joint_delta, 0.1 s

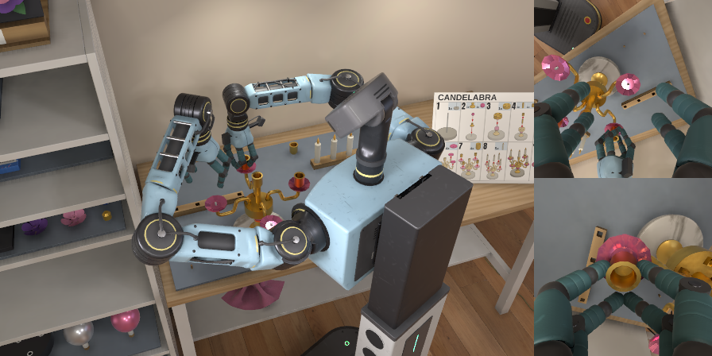R joints 101 6 -94 69 103 -91 -113, 500 28 216, -2 2 -100, -100 5 2, 23, tips 19 -19 130, 19 20 131, -19 7 128, -19 -6 127. L joints 125 62 -90 115 -61 104 93, 383 221 359, 6 -9 -99, 81 58 0, 65, tips 18 40 131, 19 -41 131, -19 -40 131, -19 40 131. Torso joints 647. Base. Camera -499 751 1285, 57 -47 -68, -65 -76 -3

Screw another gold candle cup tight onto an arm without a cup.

R514491475476522510711484t500524488i500462477m500475482r500525482 L500500500500500500499501t500500500i500499500m500500500r500500500
